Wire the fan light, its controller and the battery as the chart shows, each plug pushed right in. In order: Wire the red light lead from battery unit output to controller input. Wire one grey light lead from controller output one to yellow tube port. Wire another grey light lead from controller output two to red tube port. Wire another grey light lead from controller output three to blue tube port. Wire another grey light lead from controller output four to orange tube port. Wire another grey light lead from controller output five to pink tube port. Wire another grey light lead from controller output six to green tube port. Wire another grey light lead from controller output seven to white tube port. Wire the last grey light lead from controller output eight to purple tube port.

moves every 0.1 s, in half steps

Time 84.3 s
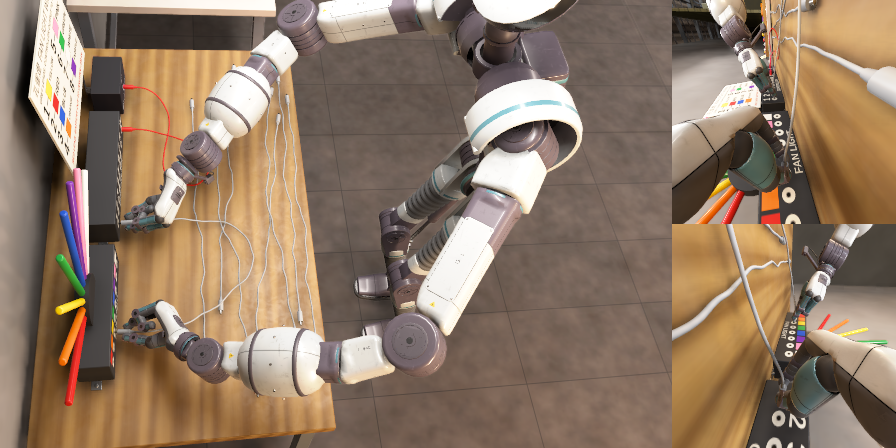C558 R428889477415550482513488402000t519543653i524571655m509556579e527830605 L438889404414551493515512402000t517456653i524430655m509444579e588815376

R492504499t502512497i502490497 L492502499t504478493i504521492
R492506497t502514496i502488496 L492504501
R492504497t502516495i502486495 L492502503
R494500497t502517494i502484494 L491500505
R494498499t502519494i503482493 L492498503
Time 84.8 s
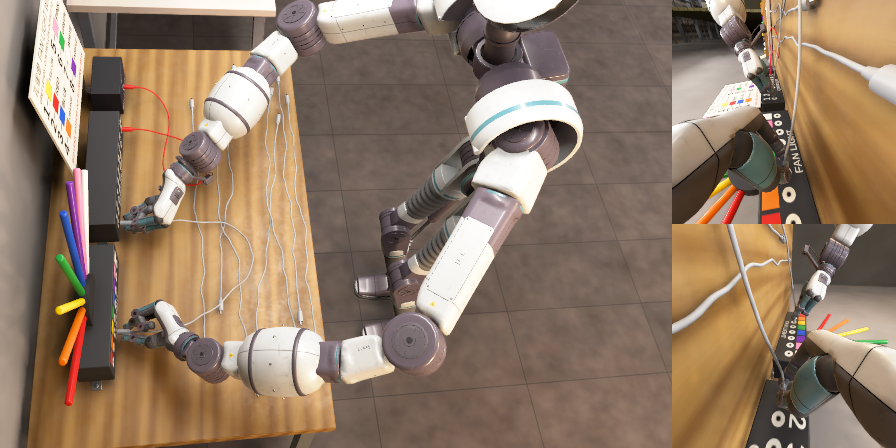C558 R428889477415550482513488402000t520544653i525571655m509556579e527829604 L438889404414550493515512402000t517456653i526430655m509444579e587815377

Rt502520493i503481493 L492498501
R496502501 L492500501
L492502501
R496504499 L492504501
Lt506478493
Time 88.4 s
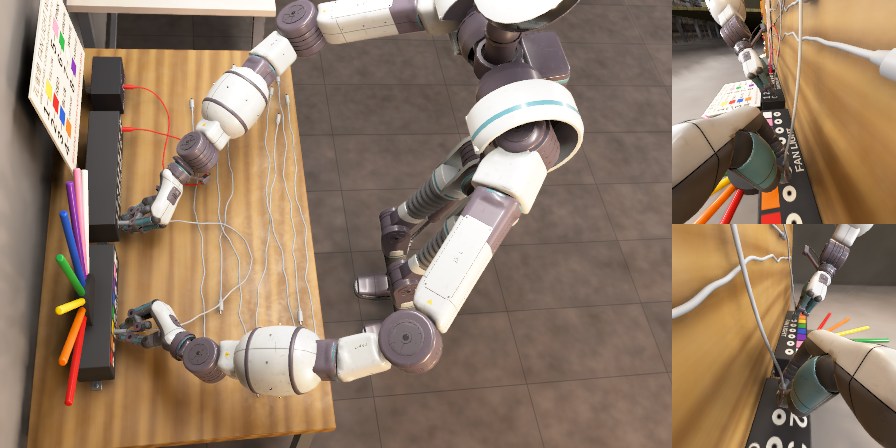C558 R426889477415550482513488402000t519544653i525570655m509556579e526829603 L436889404414551493515512402000t518455653i525430655m509444579e585815378

Rt505525490i504474489
hold
L484502498
hold
Rt501519493i500479491 Lt506478493i503521492
R490506499t500507498i499493498 L490502499t502493498i501507498
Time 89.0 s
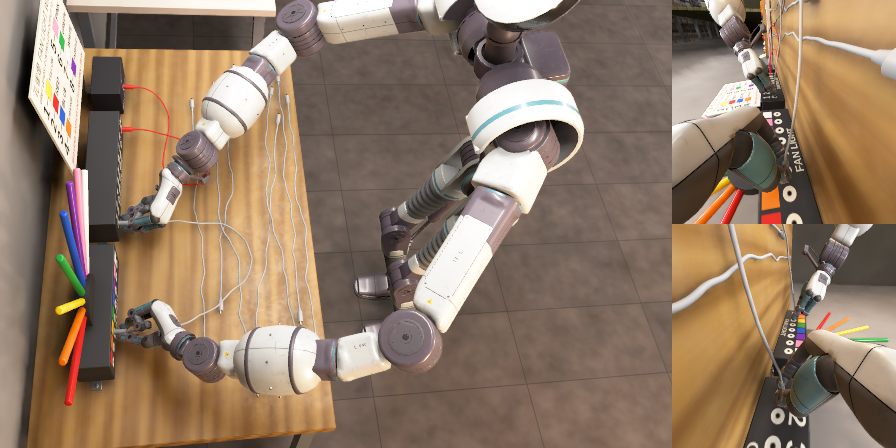C558 R426889477415550482513488402000t522544652i528570655m509556579e526828603 L436889404414551493515512402000t518456653i525430655m509444579e585815378

R494504499t500499500i500501500 L494502499t500501500i500499500
R496504499 L496502499
R498502502500502500500i501501500 L498500498t500501500
R498494500500506500500t500499500 L494498499500494500500i500500499
R496482499500512500500t500497500i500502500 L490490501500488500500t500502500i499498500
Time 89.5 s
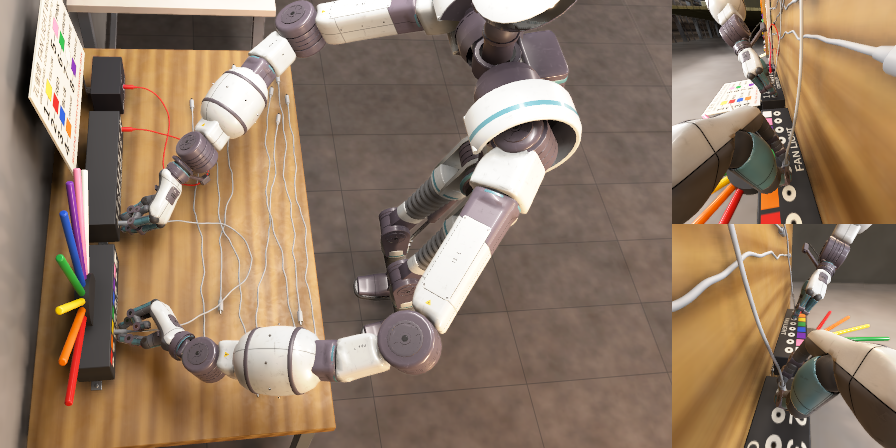C558 R425889477415550483512488401001t521543653i529573656m509556579e527829603 L436889404414551493515512402002t518458653i525428656m509444579e586815378

R508462501500522500500t500496500i500502499 L495478505500478500500t502505500i499494500m500501504
R525448511500530500500t501498500i500502499 L507468507500470502500t503505500i499494500m500500507
R542442536500536502500t501500500i498503500m500499503e533536528 L521460509500464502500t503502500m500501509
R548442561502538502500t500501500i497502500m500499508e537534543 L529454508500462500500t502499500i500499500m500500506
R546452581500538502500t499500500i497501500m500498509e540532548 L535454509500464500500m500499504
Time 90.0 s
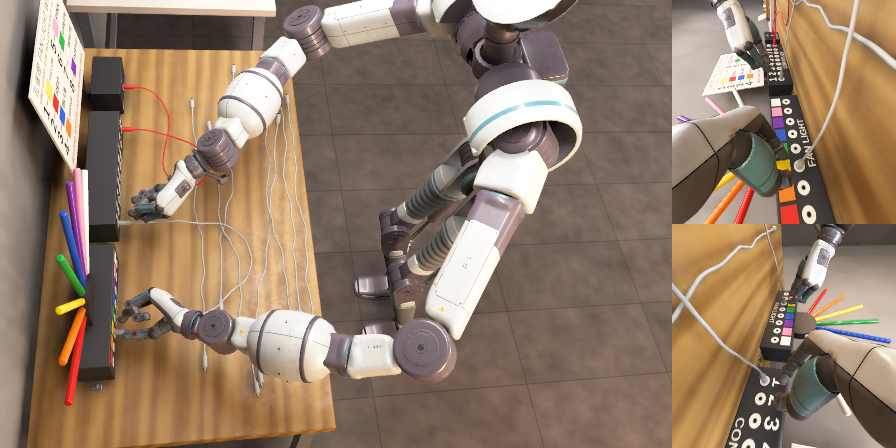C558 R432876485414551507485488402005t522540653i527576655m509554582e533836608 L438881404420550468543512410008t521462653i524422655m509445587e594812372

R538468594500538500500i497500500m500499509 L539462507500464500500m500500503
R531478599502540502500m500500506 L542466502500462502500i499501500m500501504
R527482600502540502500t500499501m500501504 L543468498500462502500m500501504
R527488602500540500500i499500500e534518537 L545476496498462500500
R523488604502540500500e528512536 L545478494498462500500
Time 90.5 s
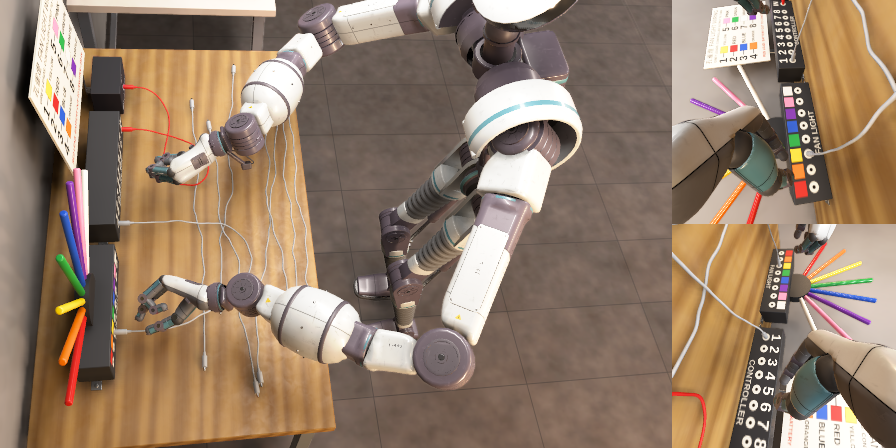C558 R441870512422551536452488413006t521539653i524577655m509554592e543843620 L451872404435551443571512430006t521461653i523423655m509446593e603814369

R520494606502538500500e528512532 L547484492500462502500
R520502606502538500500e530514530 L548490490500462502500e508512503
R518502607502540502500m500500501e529512526 L548492488498462500500
R516506605502540502500e525510523 L548498488498460500500
R516512605502540500500e525510523 L546510488498460500500
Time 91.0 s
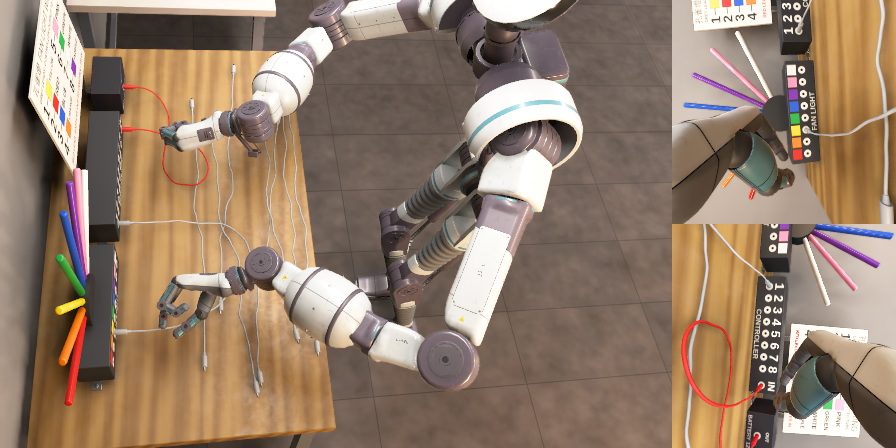C558 R447870542439551560425488435006t521539654i524577655m509554593e551846629 L465869400458550424590513458006t521461653i523423655m509446593e605817370

R516514607502540500500e523510521 L544512486498462500500
R514516607502540500500e524508519 L542518485498462500500
R514522605502540500500e522508519 L540526487498460500500
R511522598500538500500e518506515 L536528487498462500500
R510526590500534500500e517506512 L530530488498466500500
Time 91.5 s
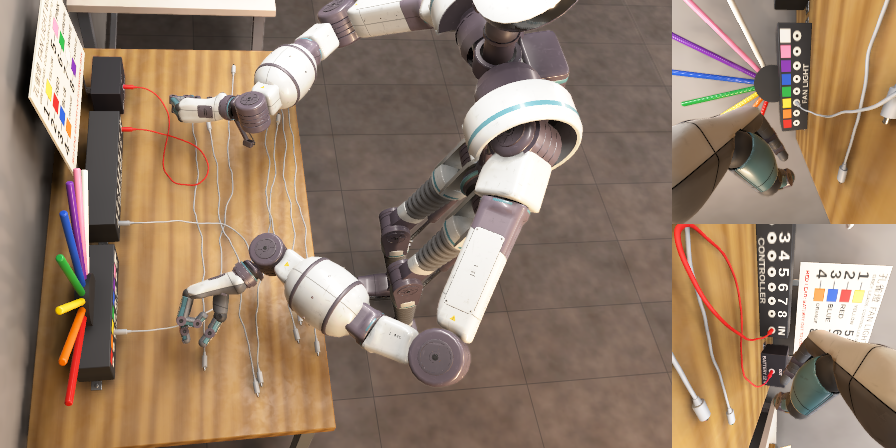C558 R452875571464551578407488464006t521539654i524577655m509554593e557848635 L478874396486550415599513492006t521461653i523423655m509446593e603825375

R508520574502528500500 L521522491500472500500
R507516553502522500500 L517520494500478500500
R504510531502514500500 L509512495498486500500
R500504514 L502508498498494500500
R499502504500502500500
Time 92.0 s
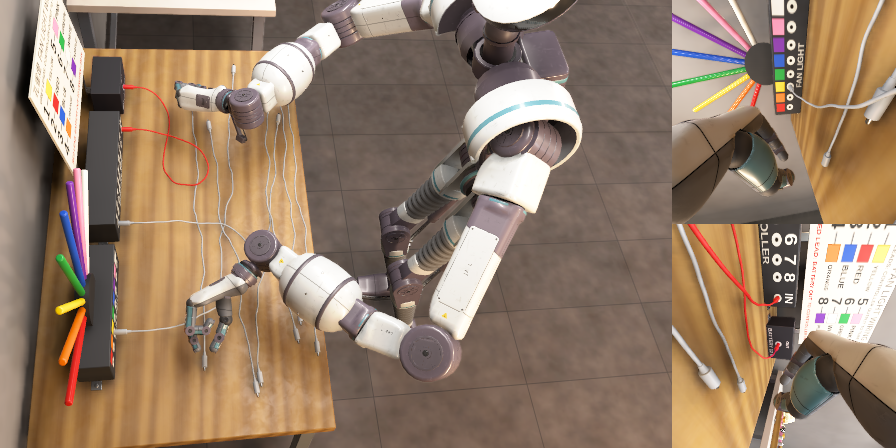C558 R454879584477551583403488480006t521539654i524577655m509554593e560849636 L483878394501550413599513508006t521461653i523423655m509446593e600830379

L500502500
hold
hold
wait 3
R500514500t500499500i500502500 L500514500t500501500i500498500
R500534502500498500500 L498534502
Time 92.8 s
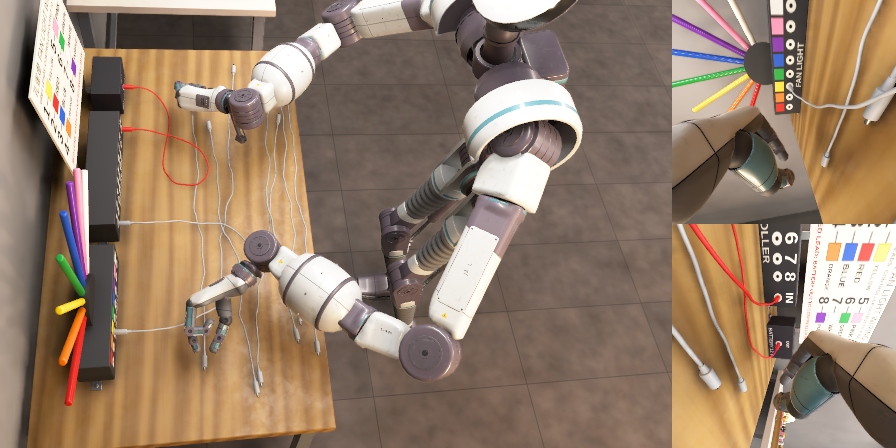C558 R454880584477551583403488481006t521539654i523577655m509554593e560849636 L483879394501550413599513508007t521461653i523423655m509446593e600831380

R500558502 L497558504
R500568502500498500500e511514493 L497570504t500501500
R500568500e509512493 L500568500
R500556500500498500500 L498554500
R500534500 L500534500
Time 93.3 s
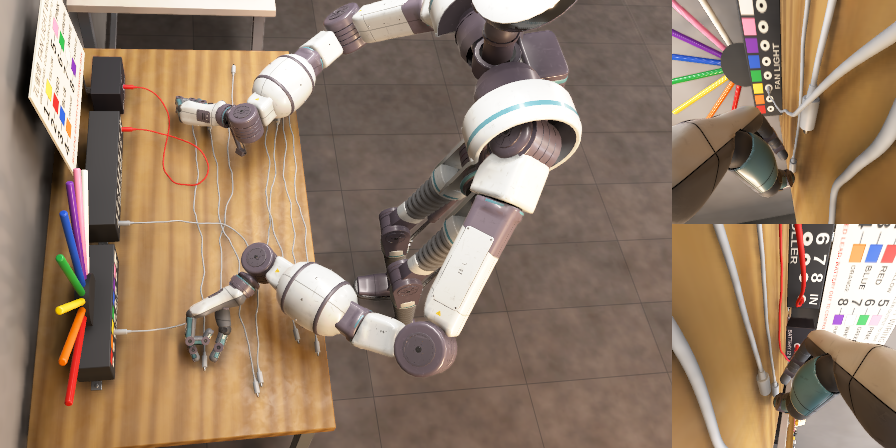C558 R453895584476551583403488479008t521538654i524578655m509554593e563853634 L482894394501549413599513509009t521463653i523421655m509446593e600837384

R500516500 L502520500
R500508502 Le496496499
Rt503499500 L500508500500500498500t503501501
Rt505498500 Lt505502501
Rt506498500
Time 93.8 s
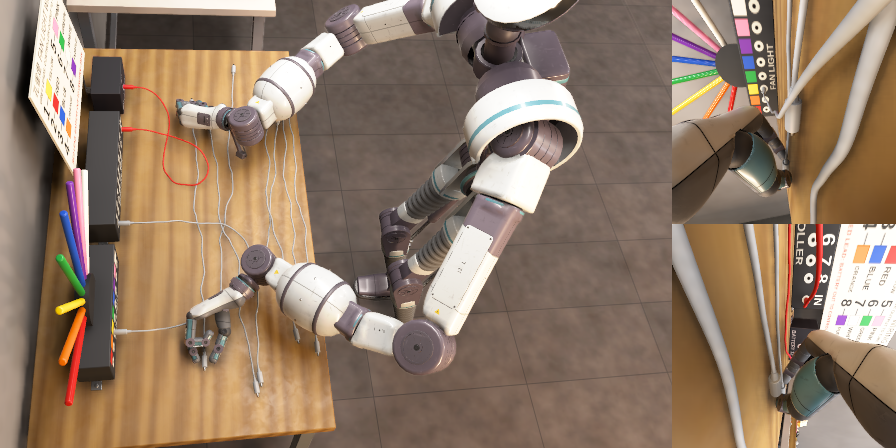C558 R454898584476551583403488479007t518539653i523579655m509554593e563853633 L482897395501549413599512508007t517461653i523421655m509446593e599837385

R500504502t505501501i500498500 Lt505499501i500503500
Rt504504501i500495500 Lt504496501i501507500
R500506502i501494500
R498506502t504505500i501493500 L498506498t504494500i501508499
Rt504507500i501492500 Lt504493500i501509499
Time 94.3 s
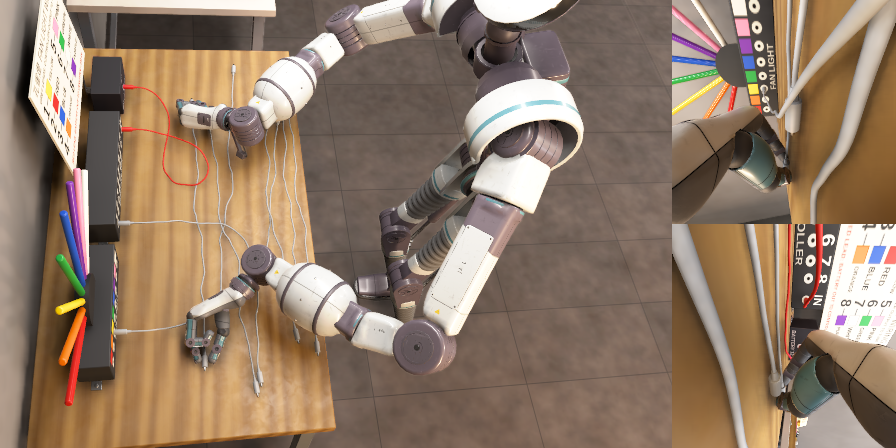C558 R454898584476550583403488479003t518541653i523576656m509554593e563853633 L482897395501549413599513508001t518457654i524426656m509446593e599837385

Ri501491499 Lt503493499i501509499
Rt503506500i501490499 Lt503498500i501506499
Rt503504498i501490497 Lt504492497i502511496m500500498
Rt504511496i503483494m500500497 Lt504485495i503518493m500501496
Rt505518493i504477491m500499496 L500506498t505480493i504523491
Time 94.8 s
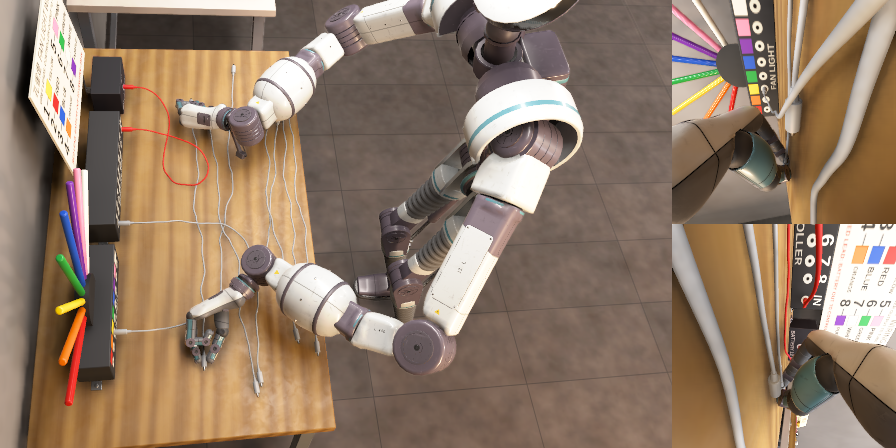C558 R453898584475550583403488479000t519545653i524573656m509554592e563853633 L482897395501549413599513508000t519454653i524427656m509446591e599837385

R500502502500500498500t504519494i504476491m500499496 L500498500t504482494m500500496
R502494502m500500496 L502488502m500500496
R502480502500494498500m500500496 L499466506502506500500m500500496
R500464500498488500500m500500496 L492444511502512502500t504484495i503519493m500500496
R500448498496478501500t504517494i504481493m500500496 L487430524502522502500t504486496i503517495m500500496
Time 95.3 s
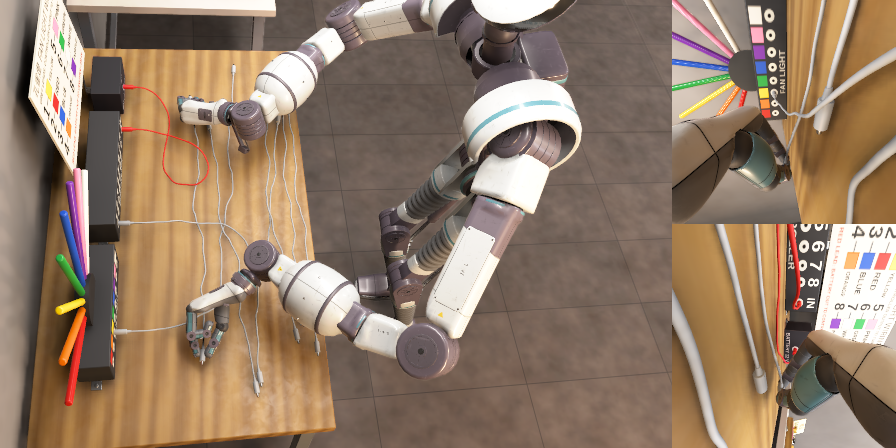C558 R453894584472551582404488474000t519545653i524571656m509554586e563852637 L481891396497550413599513504000t519454653i524428656m509446585e601835382

R500446498498470502500t503511497i502486496m500500496 L483432540502532500500t503492498i502511497m500500496e510460469
R495444495498466502500t503510497i502488496m500500496 L475438553502536502500t503491497i502512496m500500496e506462472
R489446491496462501500t503512496i501486495m500500497 L467450564504538503500t503488496i502513495m500499497e500470482
R482448484496462501500t503514496i502484495m500501497 L460462571504538503500t503485496i502515495e493480491
R474452480496462501500t504517495i503483494 L458470573504538503500t504483495i503516495m500498499e491484495
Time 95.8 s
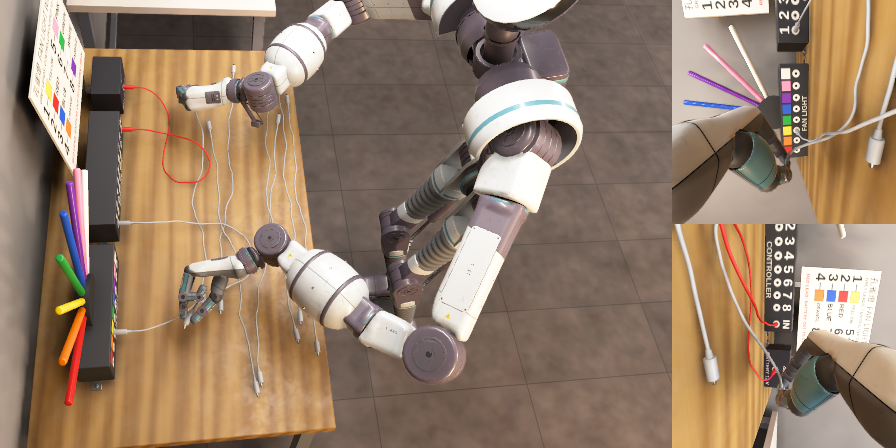C558 R449877580445552565419485444000t519544653i524570656m509555579e566840652 L471875413466551421594516470000t519455653i524429656m509445579e601826377

R469462476496462501500t504519494i503482493m500502499 L458478575504538503500t504481494i503518494m500499499e488488498
R465468473494462503500t504521493i504480492 L456480575503540504500t504480493i503520492e486490500
R461474471494462503500 L456486575505540505500e484492502
R460482470496460501500 L454490575506540503500t505480493e479492503
R456482468496460501500 L452490576504540503500e475492507
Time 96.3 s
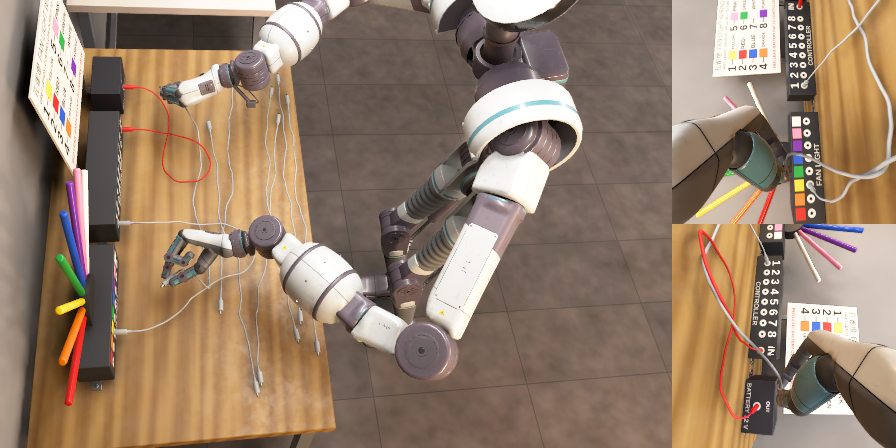C558 R439869571425552541443481420000t518544653i526570656m509556579e564830660 L458870434439552439577520439000t518455653i524429655m509444579e597824377

R456488470496460501500 L452490576504540503500e470492510
R454492470494460501500 L452496574504540503500e468492512
R449498471494460501500 L448496572504540503500e464492513
R447502475496462501500 L444500569506540503500e457492519
R447506477496462501500 L441502569506540503500e453490522
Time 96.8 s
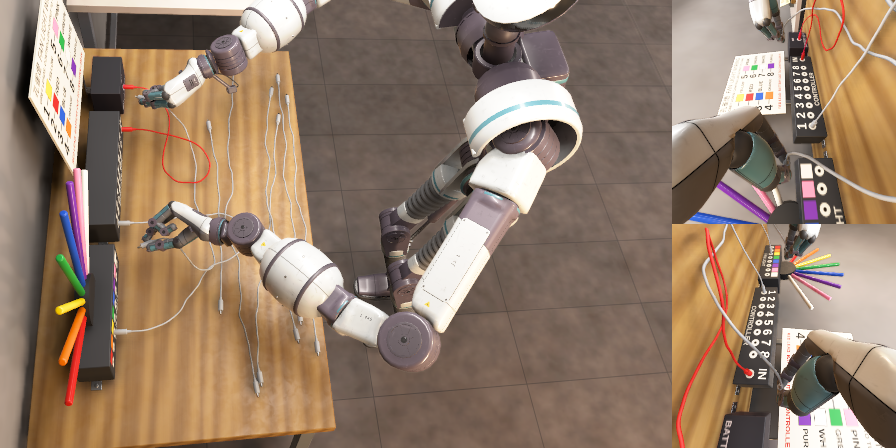C558 R425868562415551511474477406000t518545653i526570656m509556579e558822660 L443868455421551466551523417000t518455653i524429655m509444579e587822381

R442508482494460501500t506520493 L435504562504540503500e446486527
R441514486494460501500 L430510555504540503500e437484532
R442518492496462501500 L426516541504538503500e435484536
R448520495496466501500 L428522527504534503500
R458516498498472502500 L440520510504528503500
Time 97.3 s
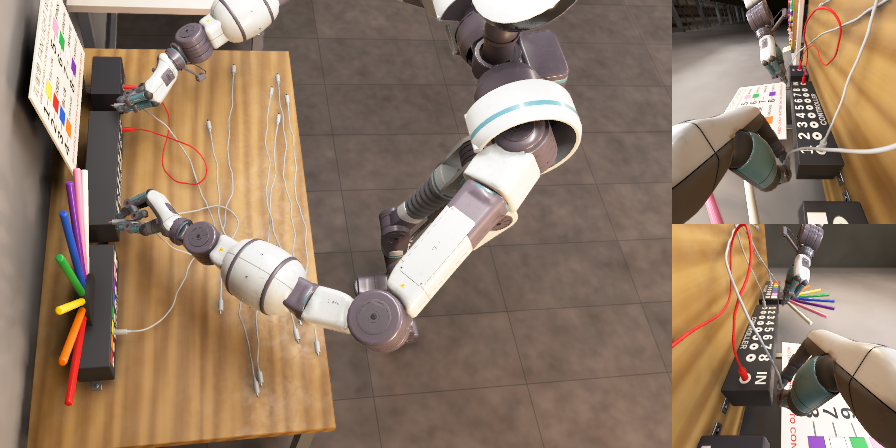C558 R411872557415549480507473404000t519545653i526570656m509556579e544812654 L424871468413549495520527406000t518455653i524429655m509444579e571819390

R474516499498478500500t506517495i501483494 L459520503502522500500
R488510500500488500500t506511497i500489496m500500499 L478514499502514500500
R496506501500496500500t506510498i500491497 L492508499t505486496i503514495
Rt505510497 L500506500500502500500t504491498i501509497
Ri501490497
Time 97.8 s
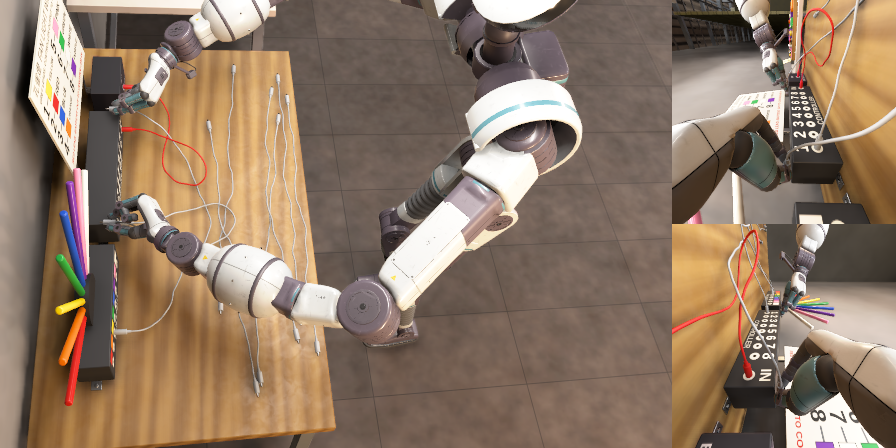C558 R409874557417548473515472405000t522544654i525571656m509556578e540811649 L420874468413549503512528405000t519455653i525429655m509444579e566818394

Rt502511497 Li501510497
Lt503489497
hold
hold
R501504496510498501500t500508498i501492498m500500501 L500504502498500500500t502492498i501507498
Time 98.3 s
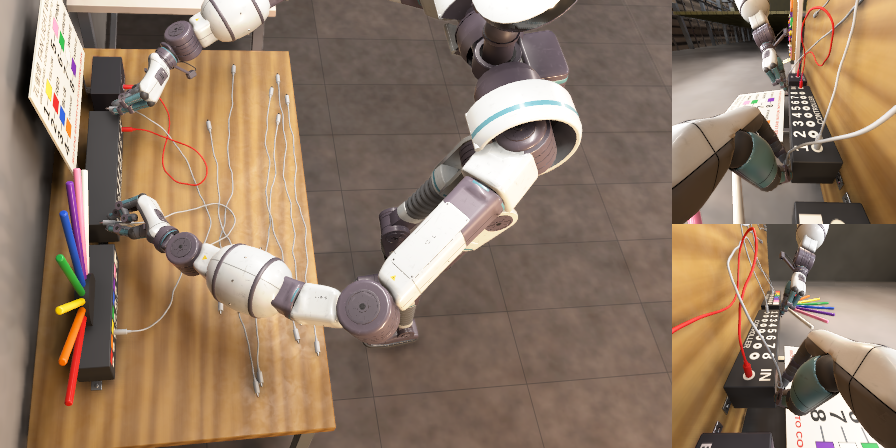C558 R408874557417549473515473405000t522544653i524571656m509556578e540811649 L420874468413549503512527405000t519456653i524429655m509444579e566818394

R501506494518498502500t500506498i501493498m500499502 L497508504494500499500t502494498i501506498m500500501
R499506496514500502500t500505498i501494498m500499503 L498510502t502495499i501505499m500501503
R500510500m500499504 L500510500m500501504
R502510500t500505499m500499504 L502512500m500501504
R500508500 L500512500m500500503
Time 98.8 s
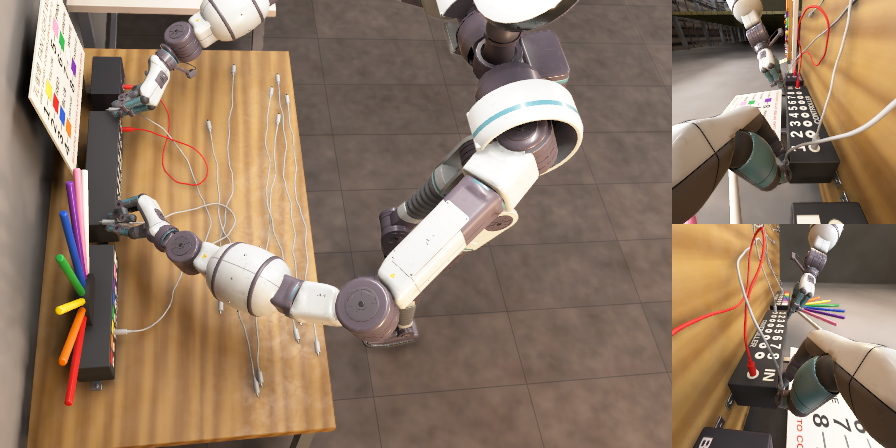C558 R409875556416549477516481403000t520543653i524572656m509554583e538808648 L420876468413549502512525404000t518455653i524427656m509446583e565818395

R498508500m500500502
Ri501494499m500500502 Lm500500502
Ri501495499 Lt504496499i501506498
Rt503504499m500500502 Lm500500502
Rt503503499 Lt503497499m500500502
Rm500500502
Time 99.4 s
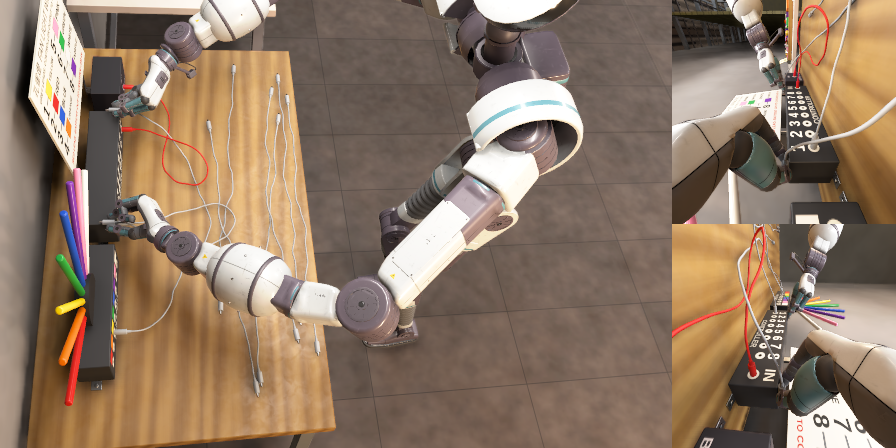C558 R409875556416549477516481403000t519544653i524572656m509554586e538808648 L420876468413549502512525404000t519456653i524427656m509445587e565818395

Rt503505499i501494498 Lt503495499i501507498m500500502
Rt503512497i502488496 Lt503489497i502513496m500500501
R498504502t504518494i503481493m500500498 L500506500t504482494i503520493m500500498
R500498502t505521493i504477492m500500496 L504500501t504479493i504524491m500500496
R506490499 L508490499498500498500
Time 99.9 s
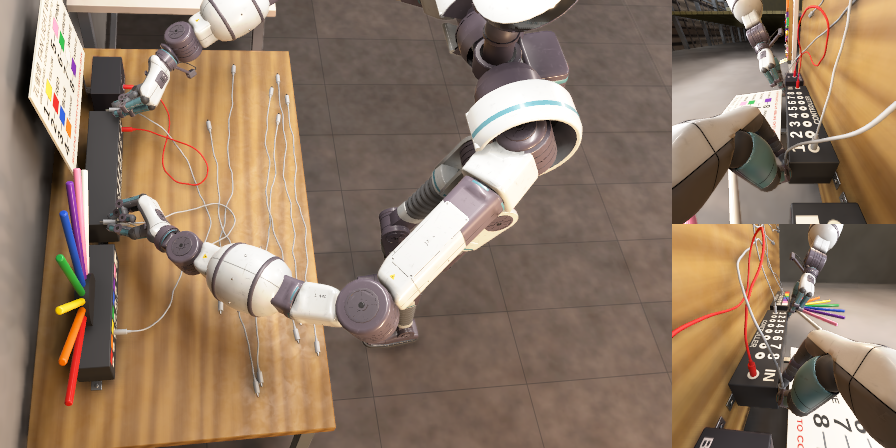C558 R409875556416550477516481403000t519545653i524571656m509554585e538808649 L420876468413549502512525404000t519454653i524427656m509445586e565818395

R521480493502500500500m500500496 L526480489496500497500m500500496
R538472485t504518494i503481493m500500496 L544474475496500499500m500500496
R551478464502500500500t503512497i502487496 L555480449496500499500t504486495i503517494
R556494439t503510497i502489496m500501497 L556494427t503488496i502515495m500499497
R547502421502500500500 L544502407496502499500t503490497i502513496
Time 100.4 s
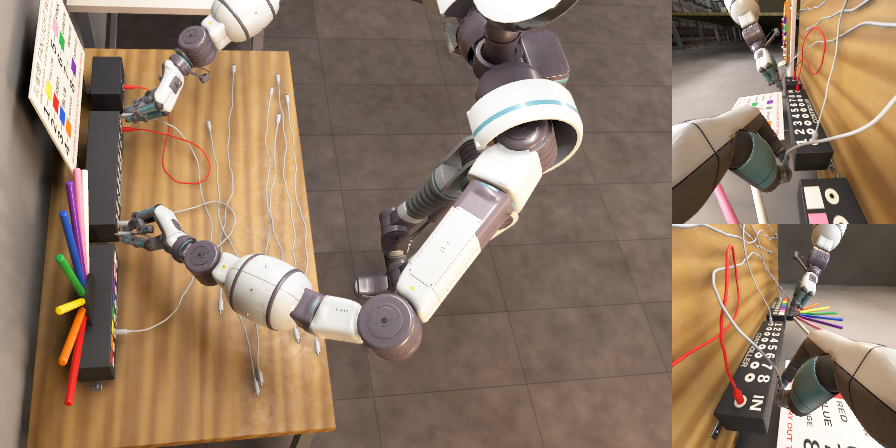C558 R420870547416550478516483403000t519544653i524571656m509555579e541805653 L433871456413549500512522403000t519455653i524428656m509445580e575811383

R536506414 L535508400496502499500t503487496i502514495
R528506411502498500500i501490497 L528506397496500499500t503485496i503516495
R526506411 L528506397496500497500t503487496i503515495m500500499
R524504410502500500500 L526504396496500499500t503490498i502511497
R524508408504500501500 L522506396496500499500
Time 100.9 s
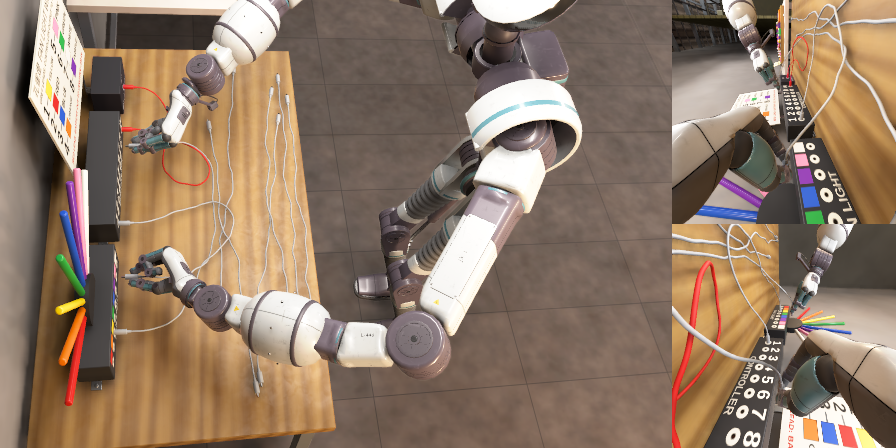C558 R428871523416550478516485402000t519544653i524571656m509555579e535808645 L440872428413550499512518402000t519456653i525428656m509444578e588806373

R522510408 L522512396496500499500t502490497
R518510408 L518510393496500499500
R516514407502500500500 L516512395496500497500
R516516409 L515514399496500497500
R515520415502500500500 L515518403496500499500
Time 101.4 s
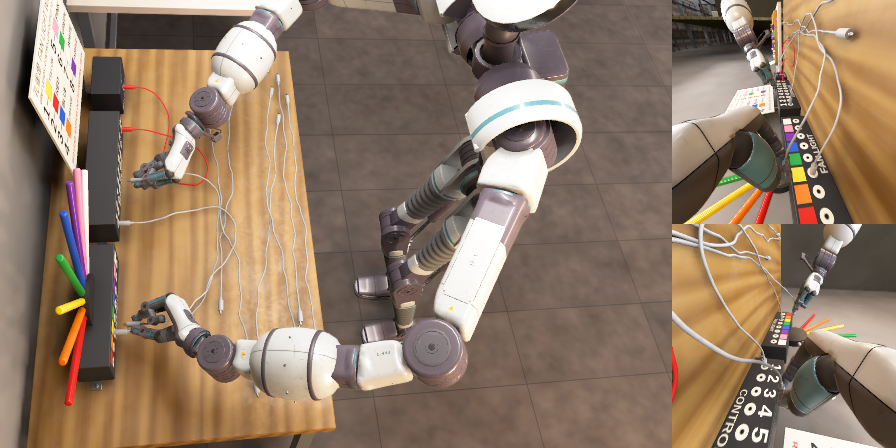C558 R432875498416550479516487402000t519544653i524571656m509555579e528812630 L445875400414550497512514402000t519456653i525428656m509444578e595804368

R512526425 L511524413496500499500
R507526444502500500500 L507526434
R503526464 L503526458498498500500
R500520484 L501520480498498500500
R501512496 L501512494
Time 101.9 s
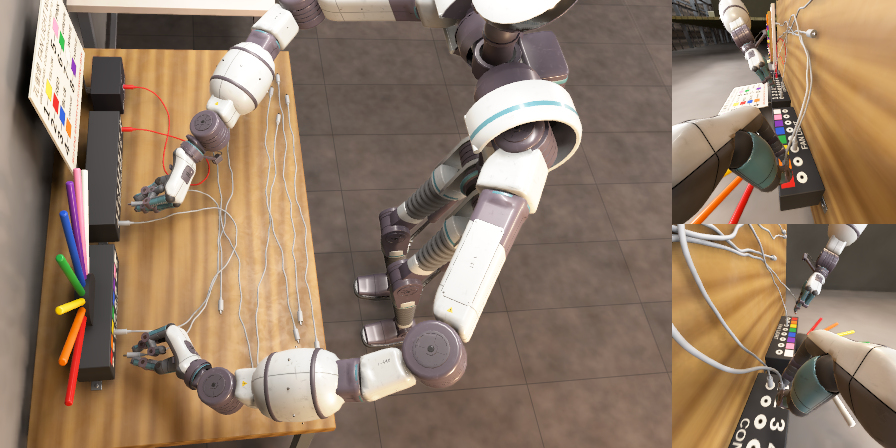C558 R434881487416550480516488402000t519544653i524571656m509555579e526818619 L447881387414550496512513401000t519456653i525428656m509444578e596806369

R500502500 L500504500498500500500
hold
hold
R500502500
hold
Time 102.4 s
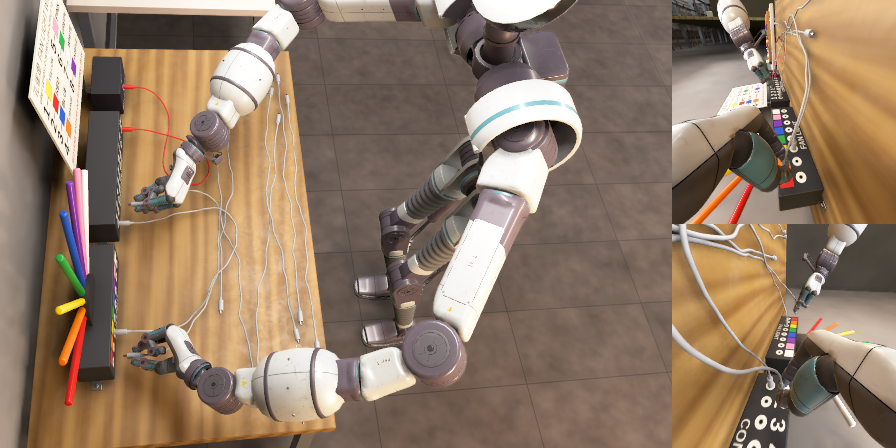C558 R434881487416550480516488402000t519544653i524571656m509555579e526819619 L447881387414550496512512401000t519456653i525428656m509444578e595806369

hold
hold
hold
R498510500 L498510500500498500500
R494520499500502500500 L494520499
R492530497500504500500 L492530499500498500500
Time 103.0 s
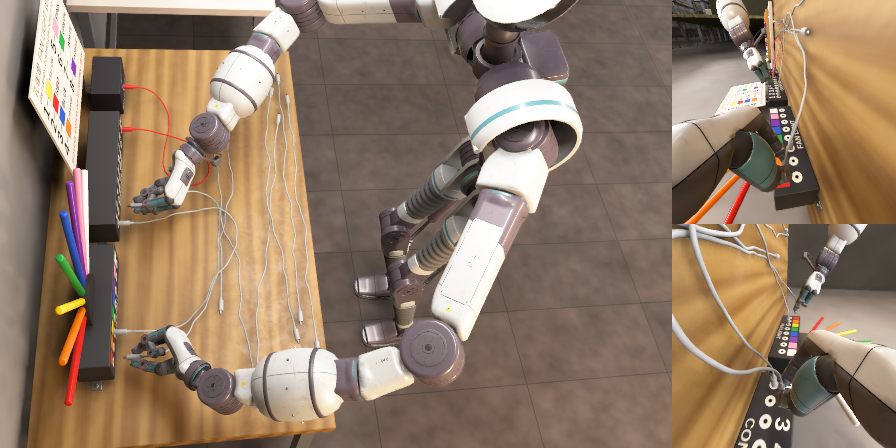C558 R433884487416550481515488402000t519544653i524571656m509555579e526821618 L446884387414551495513512402000t519456653i525428656m509444578e595808370

R490530497 L488530500500498500500
R488526498502502500500 L488528500500496500500
R488518498500502500500 L488518500
R490512497500502500500 L488510498
R490508499 L488506498
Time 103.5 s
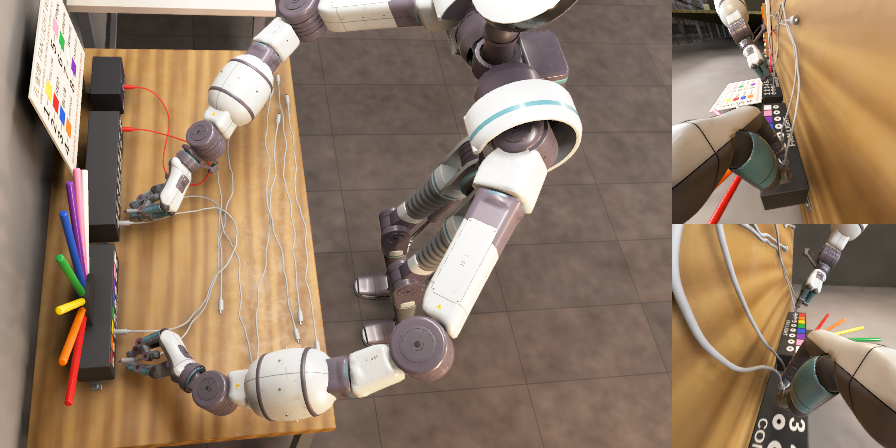C558 R430889486415550482513488402000t519544653i524571656m509555579e528826614 L443889386414550494514512402000t519456653i525428656m509444578e591812374

R486500498 L486502498
R488500498 L488500498
R492502499 L490500499
R494500499 L494500499
R496500499
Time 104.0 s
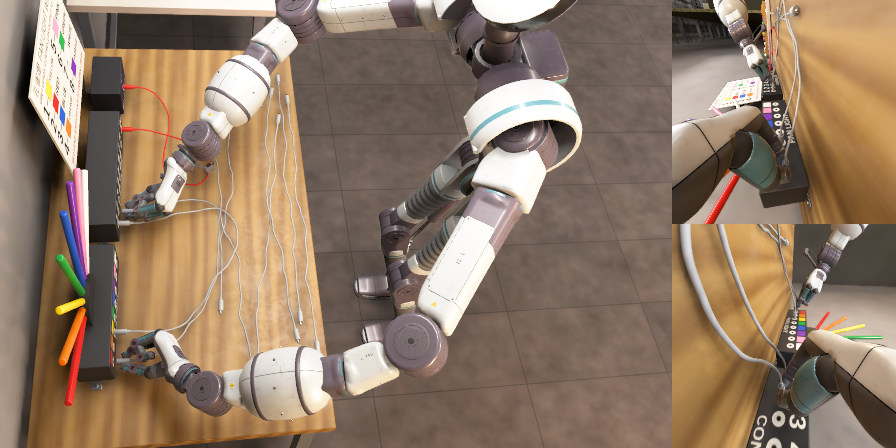C558 R427889486415550483513488402000t519544653i524571656m509555579e527825612 L440889386414550493515512402000t519456653i525428656m509444578e588813375

L498500500
hold
hold
Lt502488497i502514495
Lt502486496i502516494
Lt502484495i503518494
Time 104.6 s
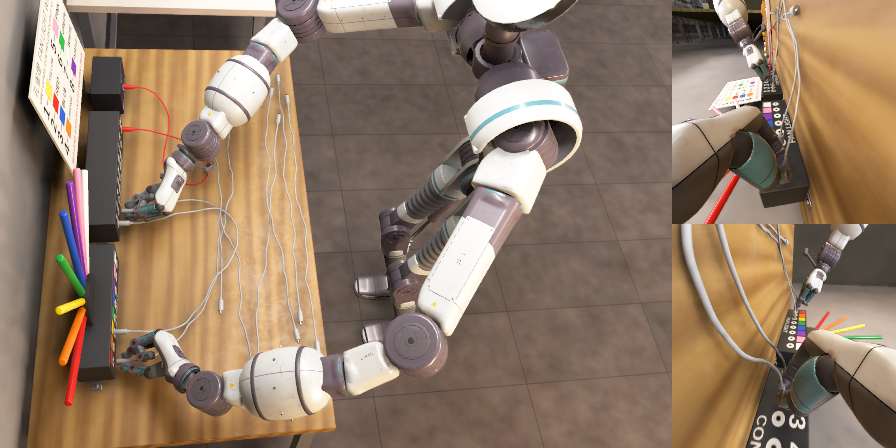C558 R427889486415550483513488402000t519544653i524571656m509555579e527825612 L440889386414550493515512402000t519456653i525429655m509444578e588813375

Rt501511497 Lt501489497i501511497
hold
Lt502488497i501512496
R498502500 Lt502486496i502514495
Lt502483495i503517494
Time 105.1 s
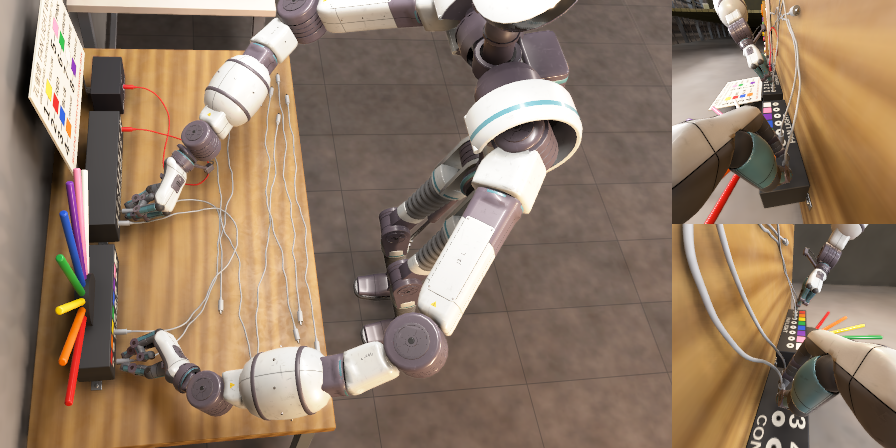C558 R427889486415550483513488402000t519544653i524571656m509555579e527825612 L440889386414550493515512402000t519456653i524429656m509444578e588813375

Lt502485496i502515495
R496500499 Lt502489497i502511496
R494502499 Lt502487496i502513495
Rt502512497i502488496 Lt502489497i502511496
Rt502514496i502486495
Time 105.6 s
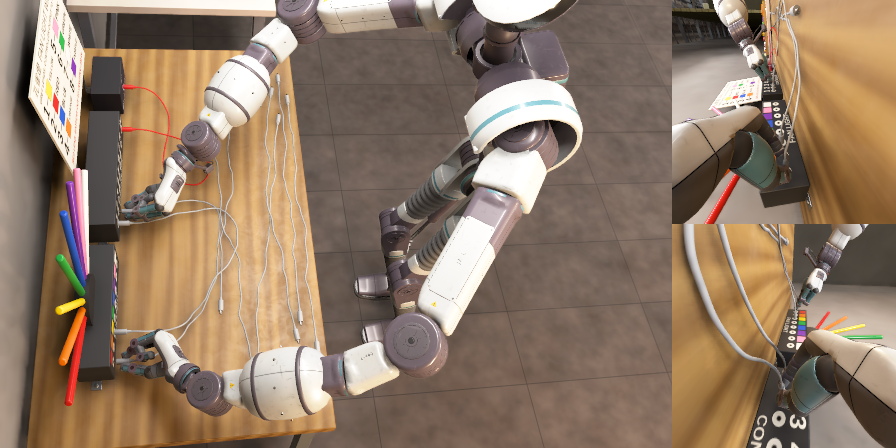C558 R427889486415550483513488402000t519544653i524571656m509555579e527825612 L440889386414550493515512402000t519456653i524429655m509444578e588813375

Rt503516495i503484494
Rt503518494i503483494
Rt503520493i503481493
Rt503522492i503479492
R496500499 L498502500
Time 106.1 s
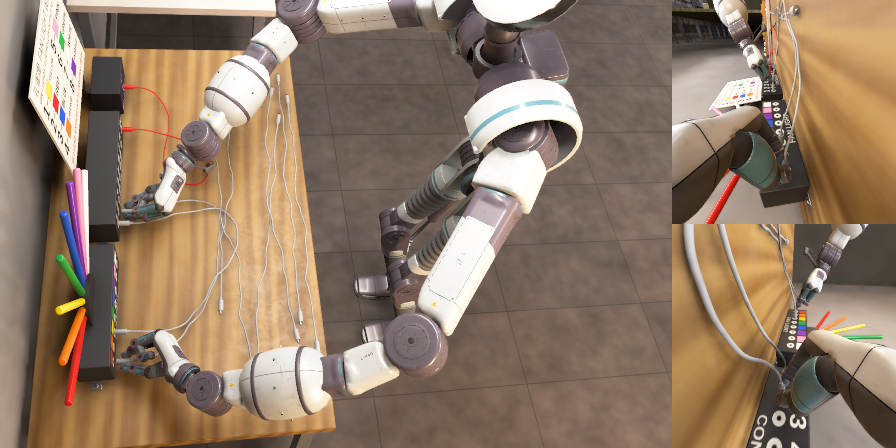C558 R427889486415550483513488402000t519545653i524571655m509555579e527825612 L440889386414550493515512402000t519456653i524428655m509444578e588813375

Rt504520493 L496500499
L494500499
Lt502487496i502513496
Lt502485495i502515495
Lt502483495i503517494
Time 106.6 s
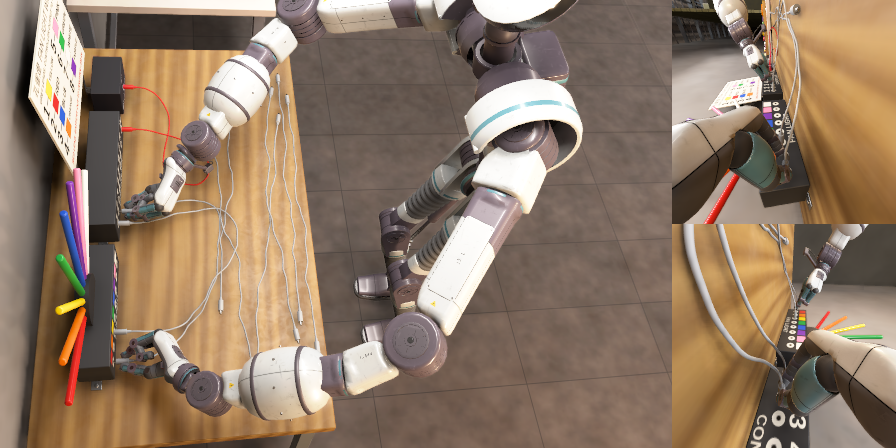C558 R427889486415550483513488402000t519545653i524570655m509555579e526825612 L440889386414550493515512402000t519455653i524428655m509444578e588813376

Lt502482494i503520493
Lt503480493i504522492
Lt503479493
R494502501 L494502497
R492502501 L492502497t503480493
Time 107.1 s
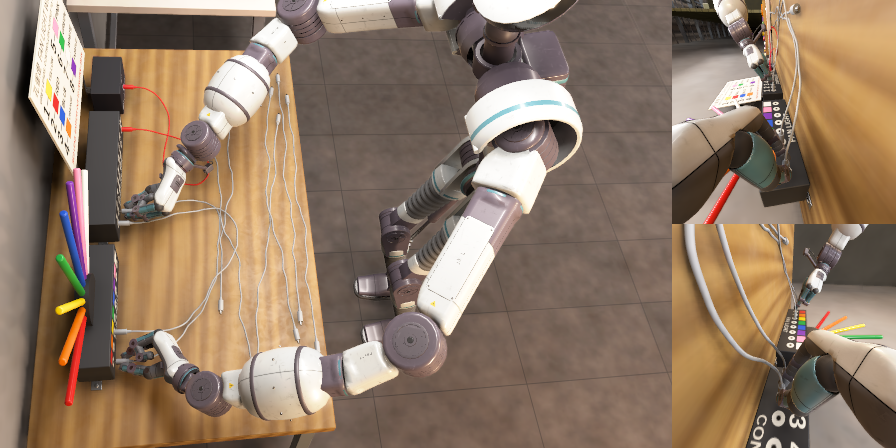C558 R427889486415550483513488402000t519545653i524570655m509555579e526825612 L440889386414550493515512402000t519455653i526429656m509444578e587813376

R490504501 L492502499
R490504499 L492504503
R490504497
R492500497 L492500503
R492500499
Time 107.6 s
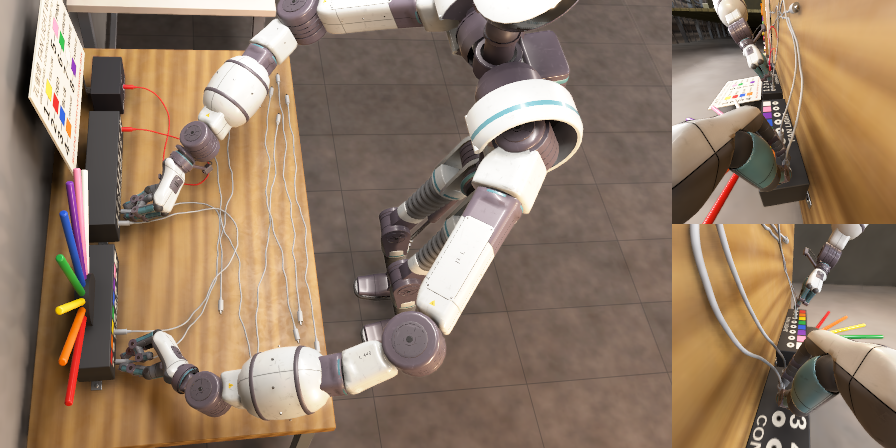C558 R426889486415550483513488402000t519545653i524570655m509555579e526825611 L440889386414550493515512402000t518455653i527429656m509444578e587813376

R492500501 L494498501
Lt505480493
R494502501 L494502501
R494504501 L494504501
hold
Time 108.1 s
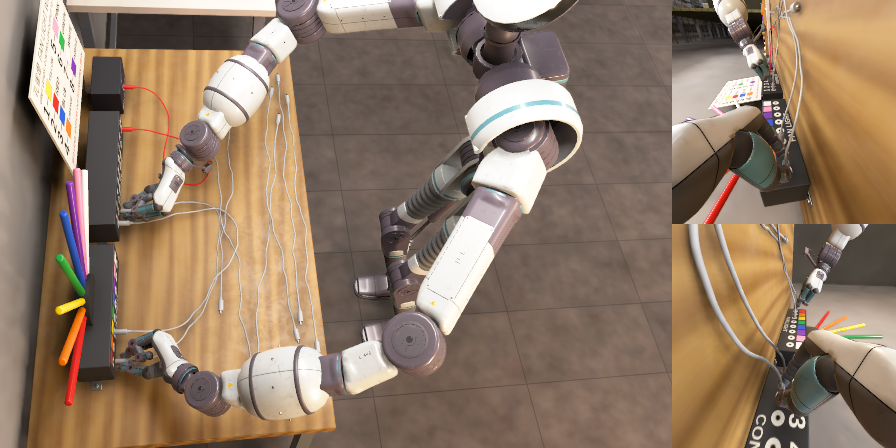C558 R426889486415550483513488402000t519545653i524570655m509555579e526825611 L439889386414550493515512402000t519455653i527429656m509444578e587813376

hold
hold
L492502499
L490502499
L488502500
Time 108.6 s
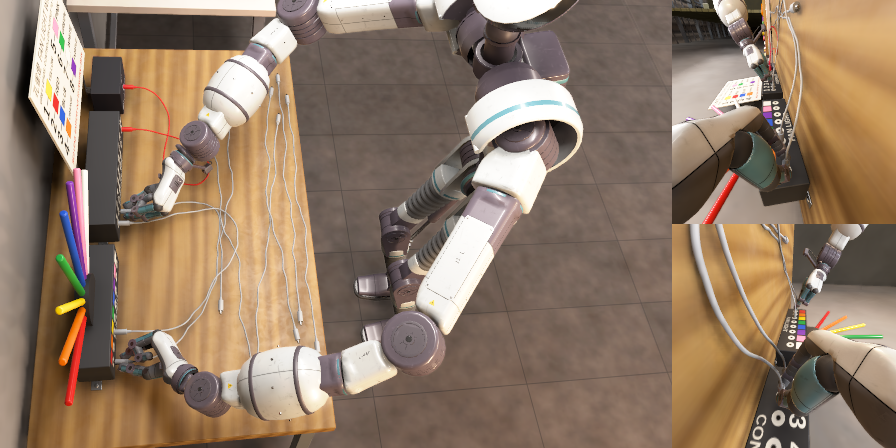C558 R426889486415550483513488402000t519545653i524570655m509555579e526825611 L439889385414551493515512402000t519455653i527429656m509444578e587813376

L488504502
L488502502t506480493
L488500502
hold
L492500501
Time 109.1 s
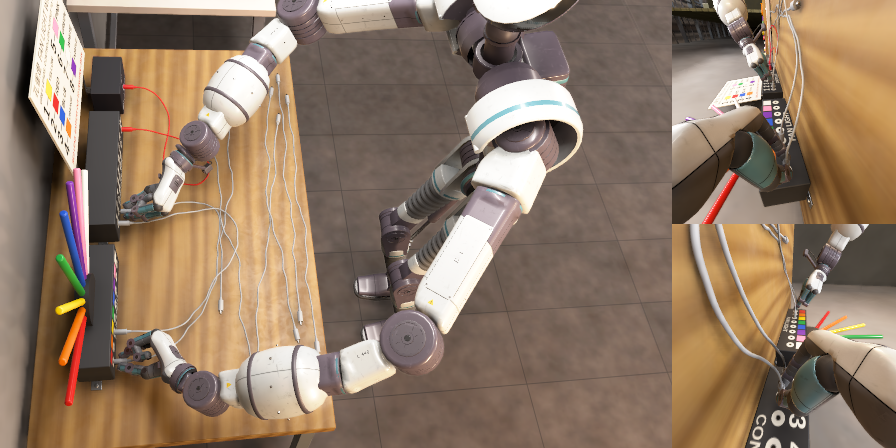C558 R426889486415550483513488402000t519545653i524570655m509555579e526825611 L439889386414550493515512402000t520455653i527429656m509444578e586813377

L492500499
L492502499
hold
hold
R490502501t504525491i504476491 L490502499t505476491i502525489
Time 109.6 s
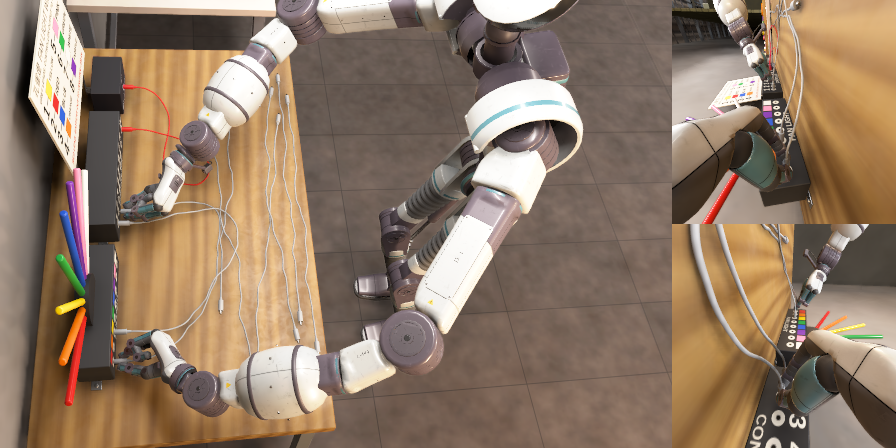C558 R426889486415550483513488402000t519545653i524570655m509555579e526825611 L439889386414551493515512402000t520455653i526429656m509444578e586813377

R486502500t505526490i505475490 L488502498t505475491i502526489
R482502500 L486502498t506475491
R480504499 L486502498
R480504499 L488504500i497526488
R480504499t504525491 L486506502i495527488
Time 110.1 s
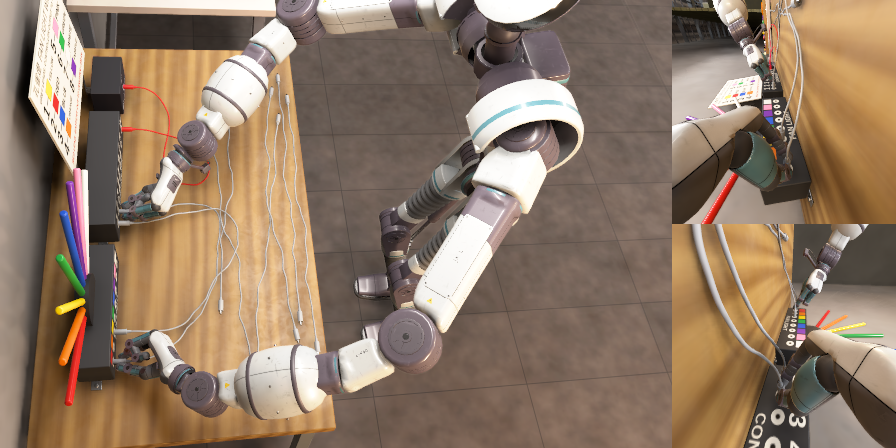C558 R425889486415550483513488402000t519546652i526571656m509555579e526824610 L438889386414551493515512402000t519454653i526429656m509444578e585813377

hold
R484504500 Lt505475491i505526489
hold
hold
R492506501 L492500499
R498506500 L500500500
